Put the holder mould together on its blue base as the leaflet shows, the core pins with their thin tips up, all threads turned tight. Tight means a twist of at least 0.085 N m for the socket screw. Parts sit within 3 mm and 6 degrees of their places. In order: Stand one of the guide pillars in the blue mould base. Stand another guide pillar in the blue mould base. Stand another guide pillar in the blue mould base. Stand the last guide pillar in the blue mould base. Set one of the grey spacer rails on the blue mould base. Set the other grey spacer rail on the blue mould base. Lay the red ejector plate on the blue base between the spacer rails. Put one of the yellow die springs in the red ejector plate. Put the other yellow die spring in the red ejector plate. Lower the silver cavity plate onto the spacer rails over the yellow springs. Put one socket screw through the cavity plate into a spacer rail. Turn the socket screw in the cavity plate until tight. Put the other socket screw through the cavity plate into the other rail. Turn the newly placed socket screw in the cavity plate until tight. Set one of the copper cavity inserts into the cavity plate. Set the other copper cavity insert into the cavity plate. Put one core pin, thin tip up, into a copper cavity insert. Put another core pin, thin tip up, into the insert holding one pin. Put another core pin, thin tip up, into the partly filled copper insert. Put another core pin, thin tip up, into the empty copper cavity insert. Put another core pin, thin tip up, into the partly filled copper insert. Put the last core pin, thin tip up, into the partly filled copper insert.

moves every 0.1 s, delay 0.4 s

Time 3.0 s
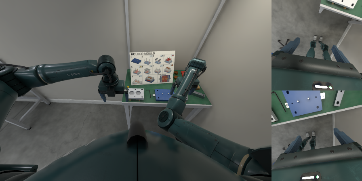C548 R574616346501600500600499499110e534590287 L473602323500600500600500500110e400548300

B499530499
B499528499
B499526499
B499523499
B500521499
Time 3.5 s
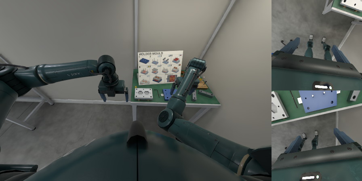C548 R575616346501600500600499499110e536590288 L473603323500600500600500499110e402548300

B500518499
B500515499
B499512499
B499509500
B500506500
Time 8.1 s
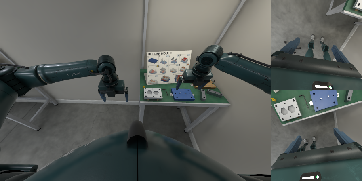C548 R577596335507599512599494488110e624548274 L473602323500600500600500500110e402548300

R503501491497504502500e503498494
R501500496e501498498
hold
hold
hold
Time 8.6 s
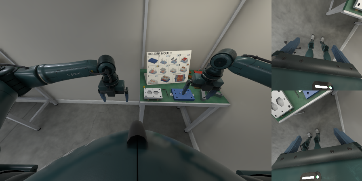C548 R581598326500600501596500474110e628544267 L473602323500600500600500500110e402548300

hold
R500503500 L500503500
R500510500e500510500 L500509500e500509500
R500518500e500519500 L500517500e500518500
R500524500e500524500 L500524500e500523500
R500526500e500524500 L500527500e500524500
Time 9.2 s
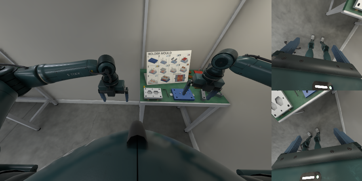C548 R581598326500600500596500474110e628544267 L473603323500600500600500500110e402548300

R500527500e500524500 L500527500e500525500
R500524500e500523500 L500524500e500524500
R500521500e500523500 L500521500e500522500
R500515500e500520501 L500515500e500519500
R501508500e500511500 L500507501
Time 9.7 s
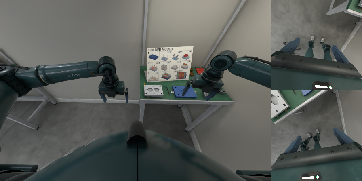C548 R581600326500600500596500474110e628544267 L473604323500600500600500500110e402548300

hold
hold
hold
hold
hold
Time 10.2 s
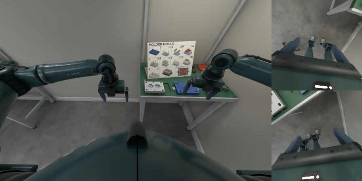C548 R581598326500600501596500474110e628544267 L473602323500600500600500500110e402548300

B504497500
B513493500
B524487500
B533482499
B541477499
B548474499
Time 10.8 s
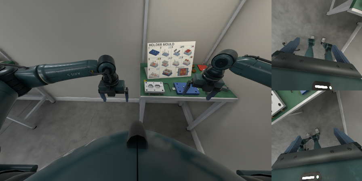C548 R582598326500600501596500474110e629544268 L473602323500600500600500499110e403548301

B553471499
B557469499
R500500500 B559468499
B558468499
B556469499
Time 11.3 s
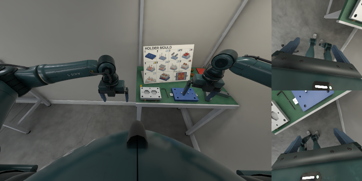C548 R581598326500600501596500474110e629544270 L473602323500600500600500499110e403548303

B553471499
B547474499
B540478500
B533482500
B523487500
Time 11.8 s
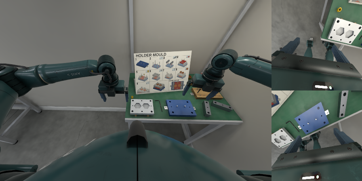C548 R581598326500600500596500474110e629544269 L473603323500600500600500500110e403548303

B513493499
hold
hold
hold
hold
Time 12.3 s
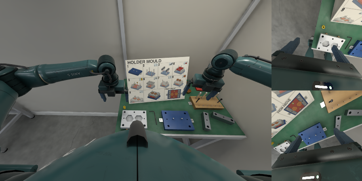C548 R581598326500600500596500474110e628544267 L473603323500600500600500500110e402548300

hold
hold
R514505511500504500478 L485500500
R528511523500508500460 L470500500
R535515530500510500460 L460500500
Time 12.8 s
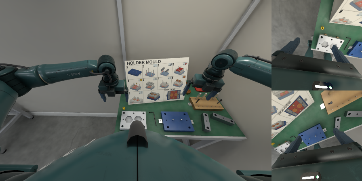C548 R581598326500600500596500474110e628544267 L473603323500600500600500499110e402548300

R538516533500511500460 L457500500
R540517534500511500460 L455500500
R539517532500510500460 L456500500
R530519525500508499460 L460500500
R520520517501506499463 L467500500
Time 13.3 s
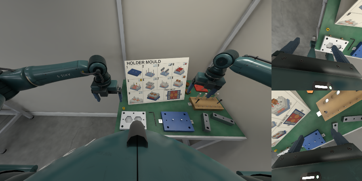C548 R593603336500600500593500463083e626546269 L460603323500600500600500500110e390547291

R510514509 L481500500
hold
R500500500500500500500
hold
R500501500
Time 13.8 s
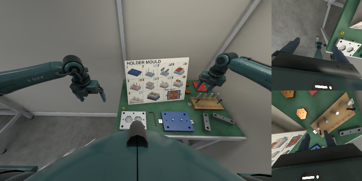C548 R609613349500600500586500449038e622550276 L439602322500600500600500499110e379545278

R501510499
R502520497500501500500
R502523497
R501520499e498504502
R500512500
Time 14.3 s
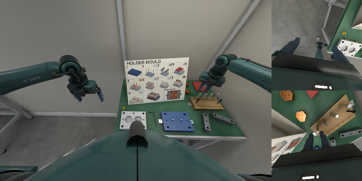C548 R609613349500600500586500449024e622550276 L439602322500600500600500499110e379545278

R500505500
R500502500
hold
hold
R500500500500500500476
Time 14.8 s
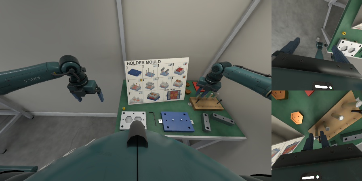C548 R610623348500600500586500448024e621552276 L439603323500600500600500499110e379545278

hold
hold
hold
hold
hold
hold
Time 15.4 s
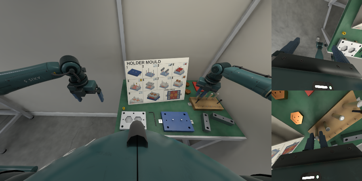C548 R610623348500600500586500448012e621553276 L439603322500600500600500499110e379545278

hold
R500489500
R498478499
R489473495
R478477490
R467488484
R459498481
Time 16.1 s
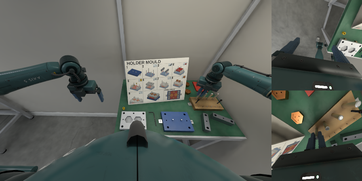C548 R610619348500600500585500448011e622551275 L439603322500600500600500499110e379545278

R455503479
R455503478e499500502
R455503478
R454503479
R454504479
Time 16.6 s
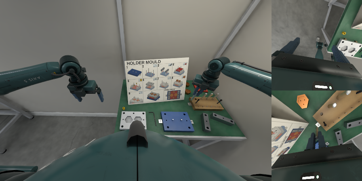C548 R592614340500600500586500448011e624550273 L439603322500600500600500500110e379545278

R455504478
R455503478
R455503479
R458503480e485507517
R463503482e485504517
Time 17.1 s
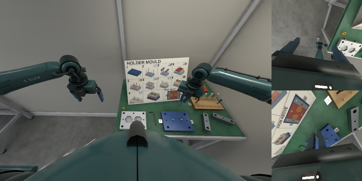C548 R567615328500600500585500448011e621552276 L439602322500600500600500499110e379545278

R478501490
hold
hold
L500500500
hold
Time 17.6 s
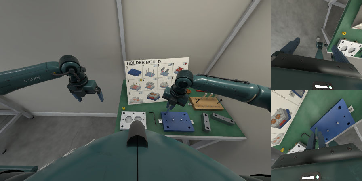C548 R548617318500600500586500448011e614555284 L439602322500600500600500500110e379545278

R500501500
hold
R500503500
R500505500
R500506500
R500506500
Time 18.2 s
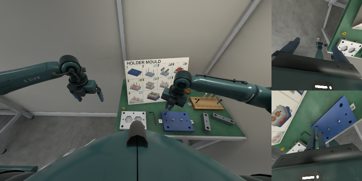C548 R548617319500600500585500448011e614555284 L439602323500600500600500499110e379545278

R500506500
R500505500
R500505500
R500506500
R500506500
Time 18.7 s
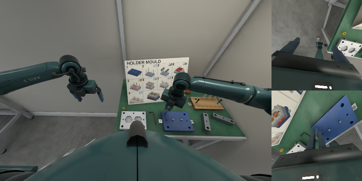C548 R548620319500600500585500448011e614557284 L439602322500600500600500500110e379545278

R500505500
R500505500
R500504500
hold
hold
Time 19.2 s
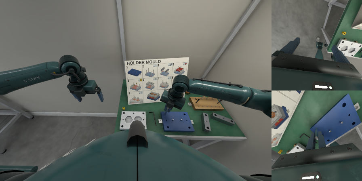C548 R548623319500600500586500448011e613558284 L439602322500600500600500500110e379545278

R500500500
hold
hold
hold
R500500500500500500511
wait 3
R500498500
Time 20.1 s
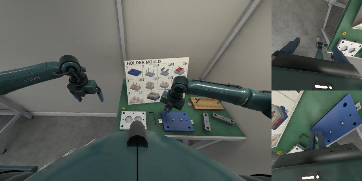C548 R548623319500600500586500448011e613558284 L439602322500600500600500500110e379545278

R500488500
R501477500
R507467502
R515465506
R529479512
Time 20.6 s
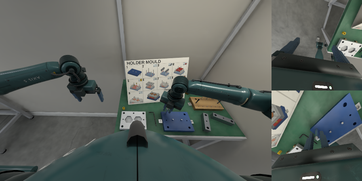C548 R548623319500600500586500448022e614558284 L439602322500600500600500499110e379545278

R541495517
R547503519
R547505519
R547505519e510493486
R548504519
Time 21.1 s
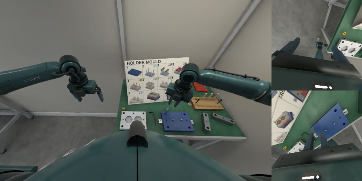C548 R557609322500600500586500448022e620551279 L439602323500600500600500499110e379545278

R548504520
R547504519
R546504519
R547504519500500499503
R547504519
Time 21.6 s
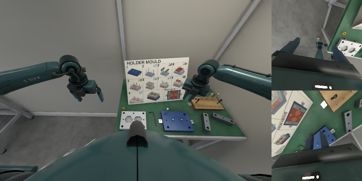C548 R582611333500600500586500448022e625549271 L439602322500600500600500499110e379545278

R546504519
R543504518
R537503515e495498508
R522502509
hold
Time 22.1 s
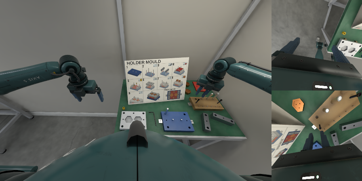C548 R608614343500600499586500448025e625549271 L439602323500600500600500500110e379545278

hold
hold
R500509500501500500500
R500517500
R500519500
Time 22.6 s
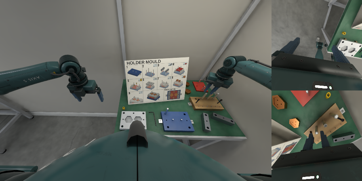C548 R620614348500600500586500448025e623549274 L439602322500600500600500500110e379545278

R500516500
R499511500
hold
R500501500
R500500500500500500475
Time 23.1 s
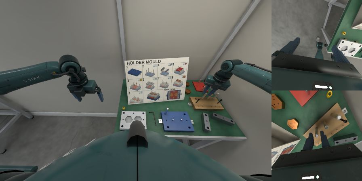C548 R620621348500600500586500448025e622551274 L439602322500600500600500500110e379545278

hold
hold
hold
hold
hold
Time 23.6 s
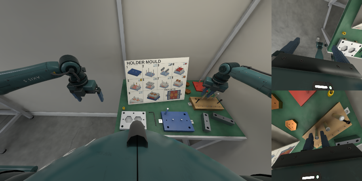C548 R620623348500600500586500448021e622552275 L439602323500600500600500499110e379545278

R500488500
R498477500
R487473498
R473477496
R460486494
R452495491
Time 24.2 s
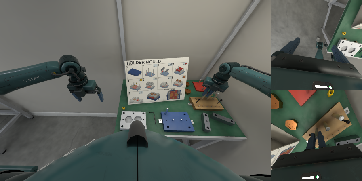C548 R620620348500600500586500448011e623550274 L439602322500600500600500499110e379545278

R450501485e500499500
R453501479e501498499
R456500473
R459501467
R462501464
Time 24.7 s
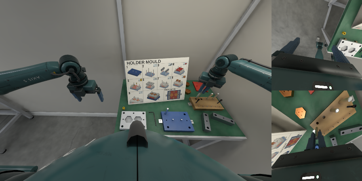C548 R601612345501600501586500448011e624549273 L439602322500600500600500500110e379545278

R463501463
R463501463
R462501463
R462500463
R462501463
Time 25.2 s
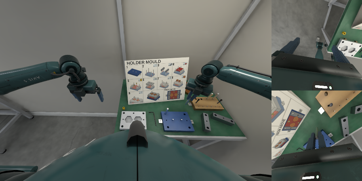C548 R581612330501600501586500448011e625549270 L439602322500600500600500499110e379545278

R463501463e492505512
R464502465e490506515
R471507472
R480512481
R490509490
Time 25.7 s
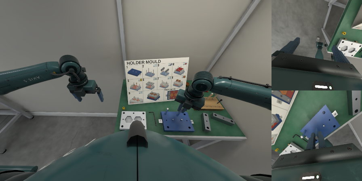C548 R559613308500600501586500448011e623552273 L439602323500600500600500499110e379545278

hold
hold
hold
hold
hold
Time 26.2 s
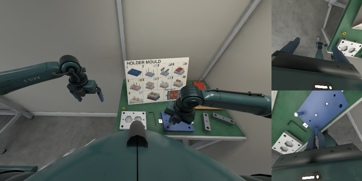C548 R547617297500600500586500448011e619556277 L439602322500600500600500500110e379545278

R500501500
R499502500
R499504500
R500505500
R500505500
R500505500
R500506500
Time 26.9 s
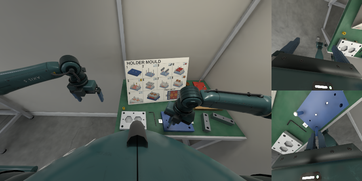C548 R547617298500600500586500448011e619557277 L439602322500600500600500500110e379545278

R500506500
R500505500
R500505500
R500506500
R500506500
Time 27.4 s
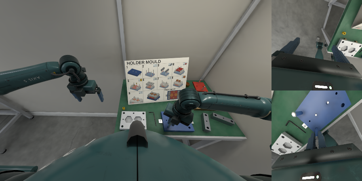C548 R547621298500600500586500448011e619558277 L439602322500600500600500500110e379545278

R500505500
hold
hold
R500501500500500500511
hold
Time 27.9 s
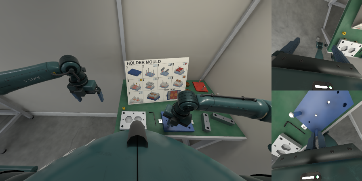C548 R547623298500600500586500448011e619559277 L439602322500600500600500500110e379545278

hold
hold
R500497500
R500486500
R502474501
R509466506
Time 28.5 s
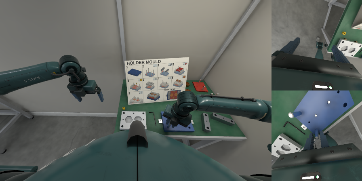C548 R547624298500600500586500448022e619560277 L439602322500600500600500500110e379545278

R518466511
R532480519
R542496525
R546503528
R547504529e511489480
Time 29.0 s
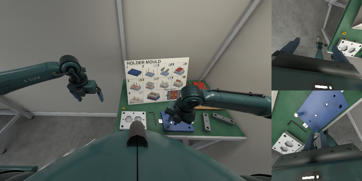C548 R550612299500600501586500448022e622553275 L439602323500600500600500500110e379545278

R546504528500500500500
R546504528
R547504528
R547504528
R546503528
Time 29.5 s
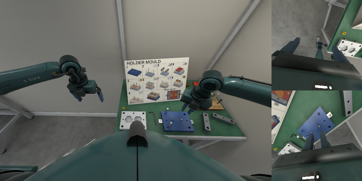C548 R572610313500600500586500448022e629547263 L439602323500600500600500499110e379545278

R546503528
R546504528
R546504528
R546504529
R545504529500500500503e490501521
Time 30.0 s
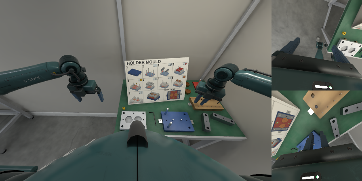C548 R598612328500600500586500448022e630547262 L439602323500600500600500500110e379545278

R543503527
R538502524
R521502514
R506501505
hold
